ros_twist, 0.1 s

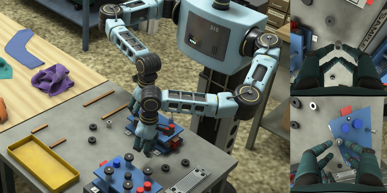R 440 -5 116, 0 0 -100, -95 32 0, 28, tips 19 -22 131, 19 22 131, -19 22 131, -19 -22 131. L 547 110 88, -1 -1 -100, 94 34 -1, 13, tips 18 14 131, 19 -16 131, -19 -7 128, -19 6 128. Base. Camera 1442 819 1125, -63 -52 -58, -68 73 9

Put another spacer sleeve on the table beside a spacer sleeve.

right_twist: {linear: {x: -0.001, y: -0.003, z: -0.046}, angular: {x: 0.02, y: 0.00, z: -0.04}}
right_gripper: {position: 0.019}
right_thumb: {thumb_x: 0.000, thumb_y: 0.024, thumb_z: 0.000}
right_index: {index_x: 0.000, index_y: -0.024, index_z: 0.000}
right_middle: {middle_x: 0.000, middle_y: -0.020, middle_z: 0.000}
right_ring: {ring_x: 0.000, ring_y: 0.025, ring_z: 0.000}
left_twist: {linear: {x: 0.006, y: 0.003, z: -0.141}, angular: {x: 0.00, y: 0.00, z: 0.00}}
left_gripper: {position: 0.000}
left_thumb: {thumb_x: 0.000, thumb_y: 0.010, thumb_z: 0.010}
left_index: {index_x: 0.000, index_y: 0.000, index_z: 0.000}
left_middle: {middle_x: 0.000, middle_y: 0.000, middle_z: 0.000}
left_ring: {ring_x: 0.000, ring_y: 0.013, ring_z: 0.002}
cmd_vel: {linear: {x: 0.000, y: 0.000}, angular: {z: 0.00}}
